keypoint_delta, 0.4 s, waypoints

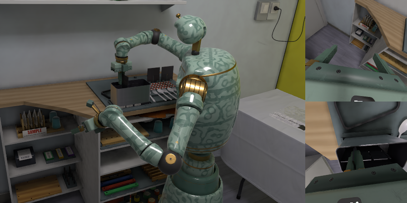R -134 641 1625, 1 100 0, 80 0 60, 3. L -254 689 1184, -64 57 52, 62 -1 78, 110. Base. Camera 782, 3 42 91, 100 -7 0

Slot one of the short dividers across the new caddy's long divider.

R498505499503500505498500497 L499500500 B500500500
